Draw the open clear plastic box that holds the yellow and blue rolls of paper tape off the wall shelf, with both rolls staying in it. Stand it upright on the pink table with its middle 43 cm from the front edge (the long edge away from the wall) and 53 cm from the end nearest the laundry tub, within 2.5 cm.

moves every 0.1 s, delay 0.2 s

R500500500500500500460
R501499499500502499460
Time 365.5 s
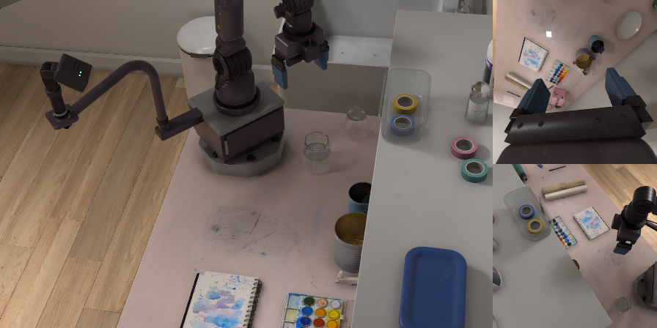C545 R511787595500600500584500554094e473755658

R502496498500505498460
R504491495499511495470
R506487492499518492500
R509482489499525488500
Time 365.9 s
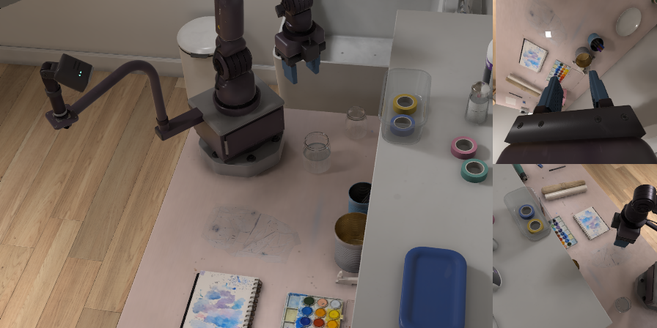C545 R512785594504600499588497547034e474755658

R511478487500531485500
R512475485502534483500
R513475484504534482500
R514476484506533482500
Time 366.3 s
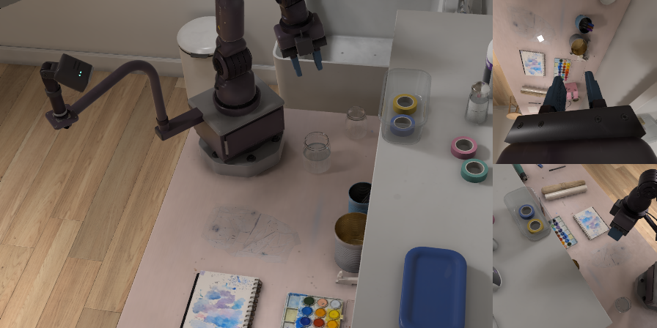C545 R516776589523597494597478506034e474755655

R516476484508533481500
R517476483510532481500
R517476483512532480500
R518478483514531480500
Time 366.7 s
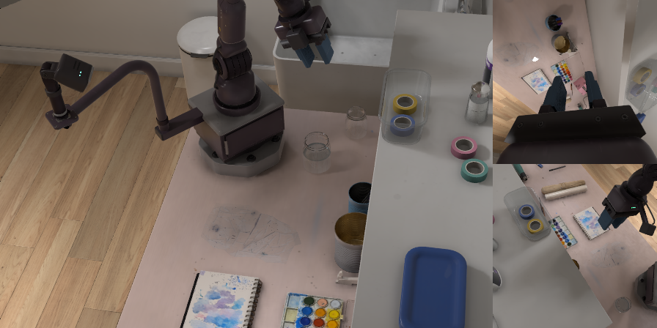C545 R523766581544589488579455458034e476756650

R519479483515529479500
R520480482517528479500
R521481482519527478500
R523484482520525478500
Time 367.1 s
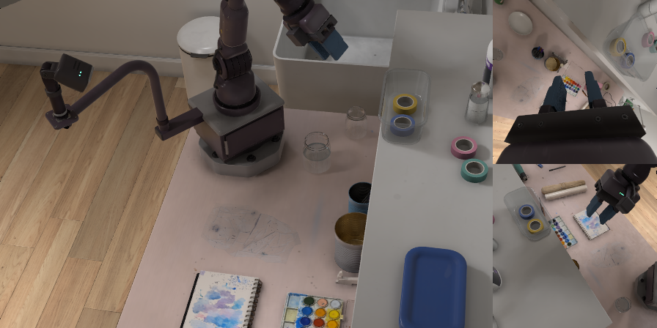C545 R531756574563576482536451421034e479758644

R524487482521523478500
R523490484520520479500
R520493486518516482500
R515496490514511487500
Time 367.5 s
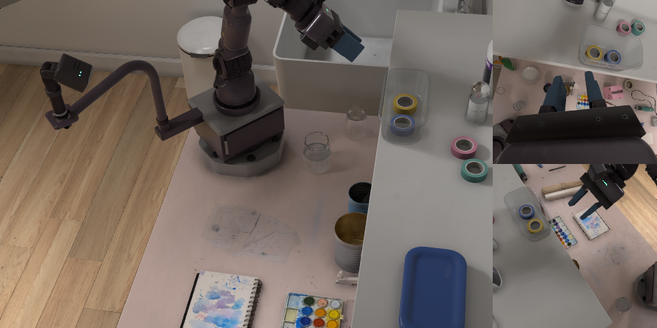C545 R540750566578559478493473404034e481760638

R510498494509507491500
R505499498504504495500
hold
hold
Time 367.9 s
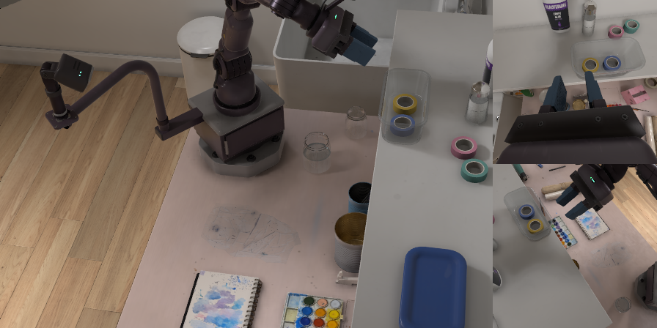C545 R545749563583550476479490403034e482761637

R501500499
R505500499
R510502499
R519504497
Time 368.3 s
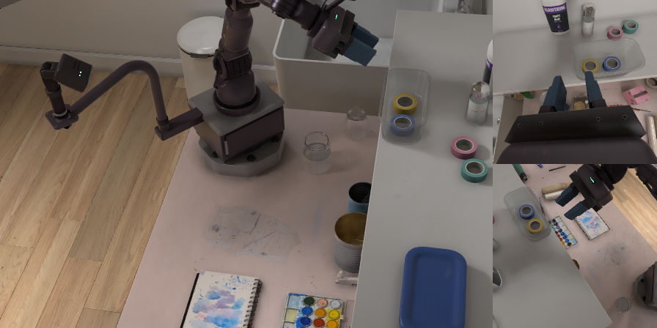C545 R546749563583550476478489403034e483761637

R527506496
R532509495
R533511495
R527512495
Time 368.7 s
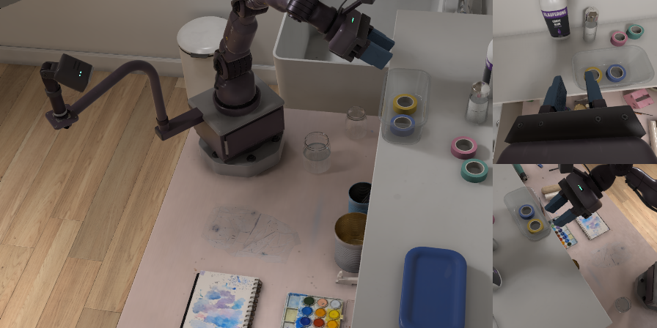C545 R556752561583550476478489403034e488764632

R520511496
R514509497
R509506498
R505503499500499500500
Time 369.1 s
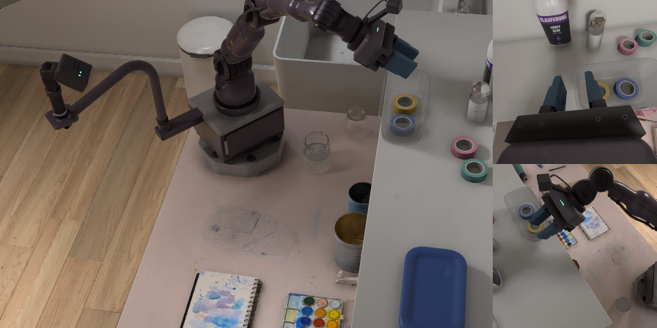C545 R566756559583550476478489403034e493768629

hold
hold
hold
hold
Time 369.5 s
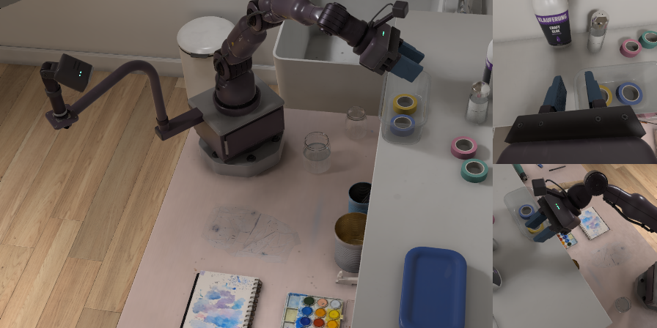C545 R567757559583550477479489403034e494768628

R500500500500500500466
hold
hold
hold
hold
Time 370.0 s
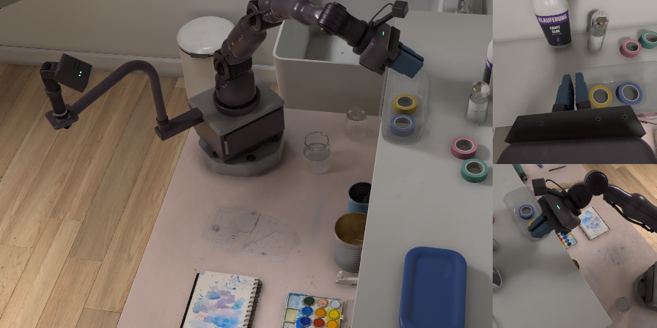C545 R567757559583550477479489403006e493768628

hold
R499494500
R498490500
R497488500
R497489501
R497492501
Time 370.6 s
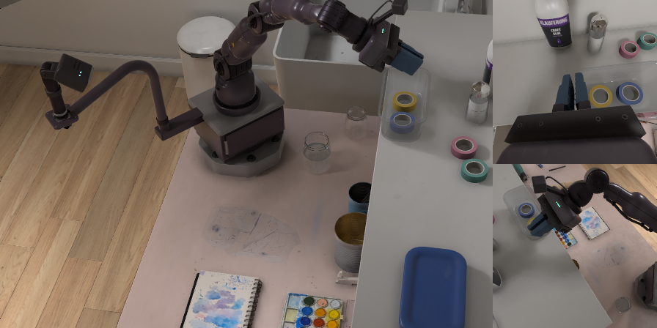C545 R566755559583550477479490403006e494770625

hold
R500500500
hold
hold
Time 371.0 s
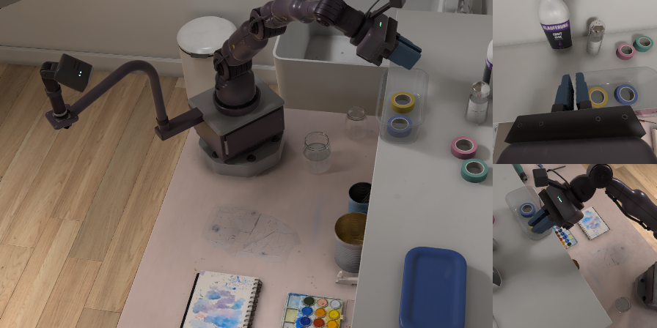C545 R566752559583550477479489403008e495771624

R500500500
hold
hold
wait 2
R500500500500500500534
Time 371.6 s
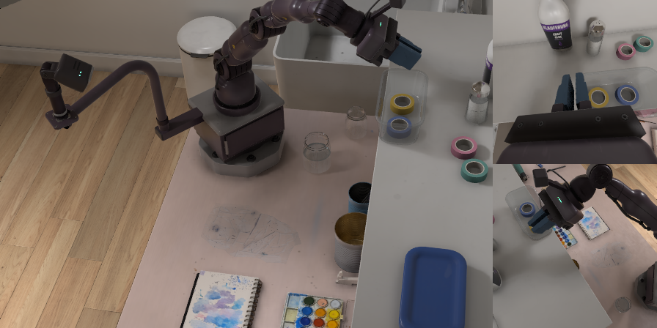C545 R566752559583550477479489403000e495771624

hold
hold
hold
hold
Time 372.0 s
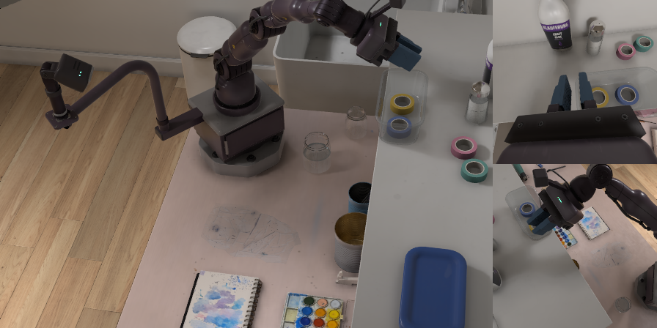C545 R566752559583550477479489403034e495771624

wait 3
R500504500
R499509500
R499512500
R500511500
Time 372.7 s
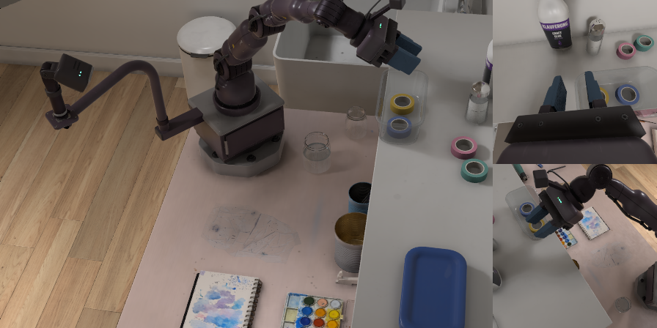C545 R566754559583550477479489403034e494769626

R500507500
hold
hold
hold
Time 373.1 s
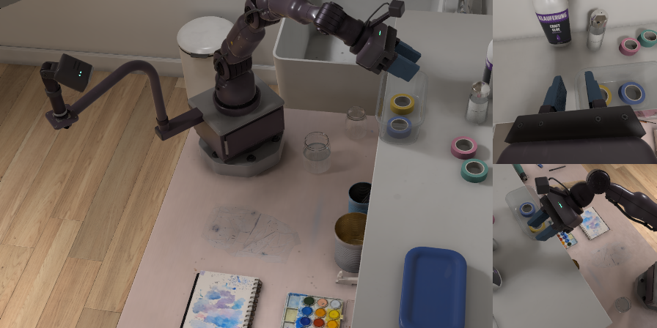C545 R565757559584550477479489403034e492767629

R500500500500500500466
hold
hold
hold
hold
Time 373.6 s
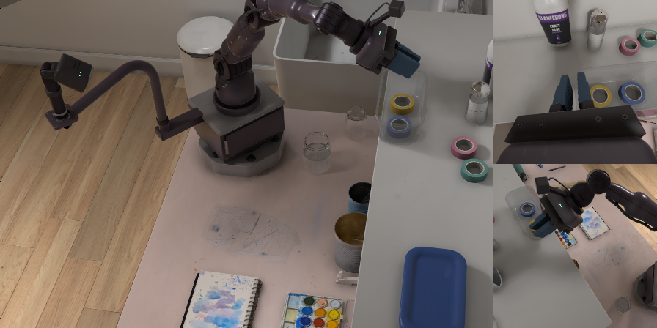C545 R565757559584550477479489403007e492767629

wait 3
R499495500
R499490500
R497488500
R496489500
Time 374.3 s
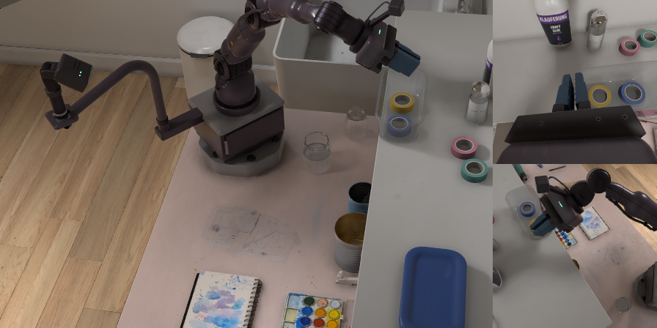C545 R565755559584550477479490403006e493768628

hold
R500498500
hold
hold
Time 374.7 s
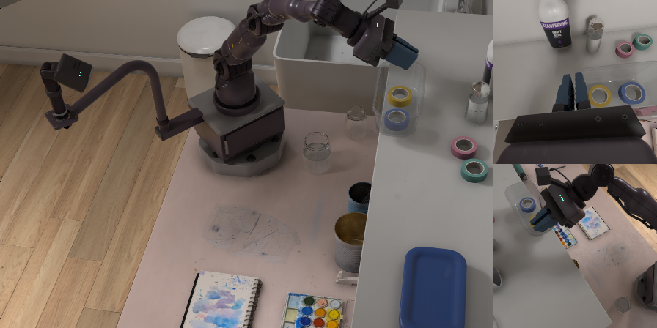C545 R564752559583550477479490403006e493770625

R495499502
R487498503
R476497506
R466498510
R454497516
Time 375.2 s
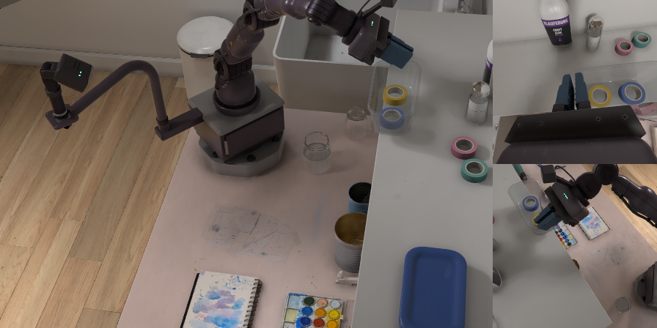C545 R559752561584550477479490403006e489766630

R447499521
R449511526
R456527529
R468543527
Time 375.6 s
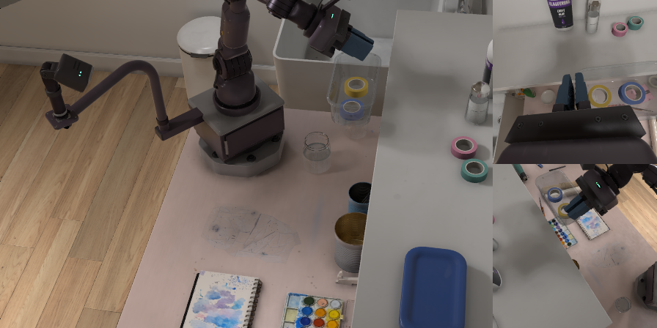C545 R539753570584549476479489403006e476757648

R480554523
R488561518
R491564514500500501500
R492565510
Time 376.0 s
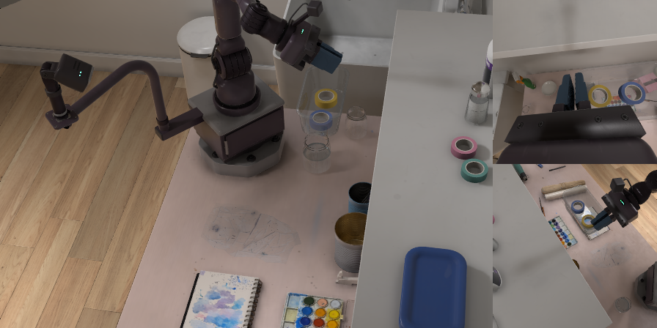C545 R529774580584549476479489403006e469754664

R492565508
R492565505
R492565504
R493564502
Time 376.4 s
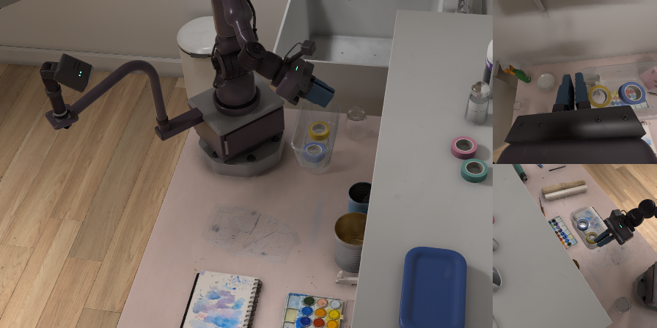C545 R525802584584549476479489403006e468754664

R493564501500501501500
R493565501
R492565501
R493565501
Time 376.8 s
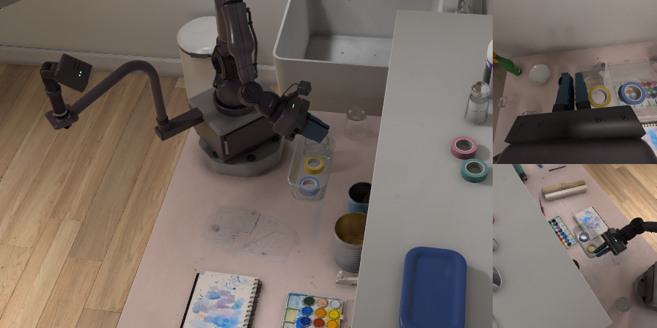C545 R523830584583550476478490403006e473756651

R494565501
R496565501
R498564500e522539443
R502560499
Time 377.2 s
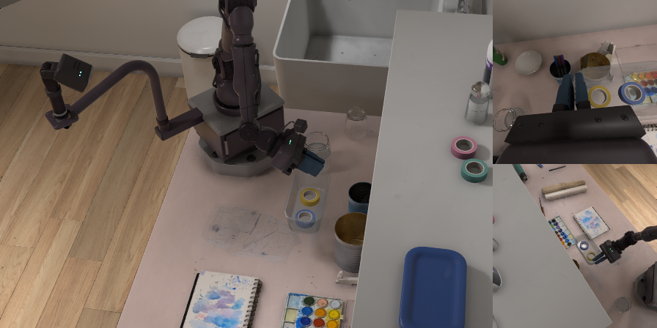C545 R520858585583550476478490403006e481765627

R503554500
R503546500
R503537499
R502527500
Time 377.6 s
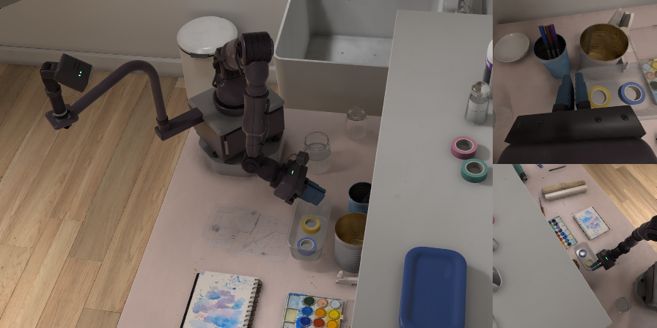C545 R521882585583550476478490403006e488784608

R501519500
R501513500
R501509500
R500505500
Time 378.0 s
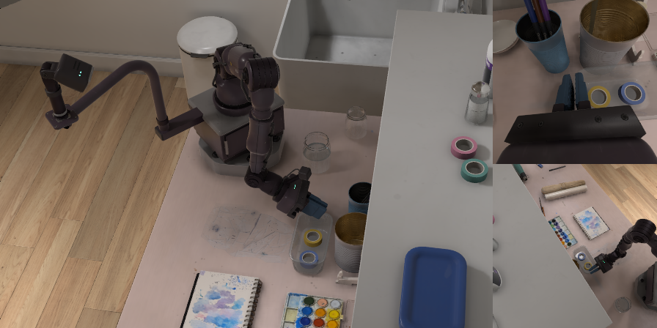C545 R522891584583550476478490403006e490792602

hold
hold
R500501500500500500539
hold
hold
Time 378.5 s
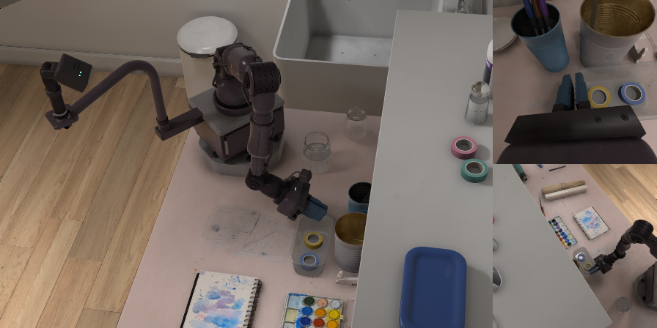C545 R522892584583550476478490403013e490794602

R500500500
hold
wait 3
R497496501
R493491502
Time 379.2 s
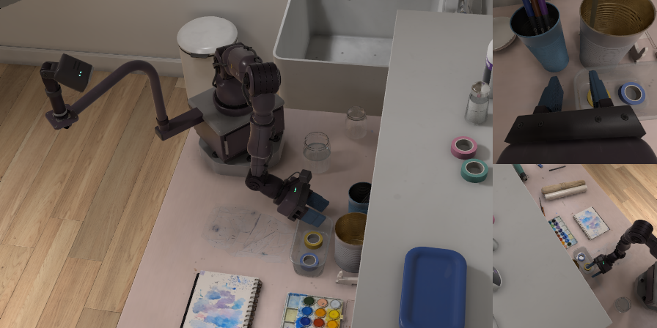C545 R522892584583550476478489403045e490794601

R488483503
R484474504
R483463504
R484457504
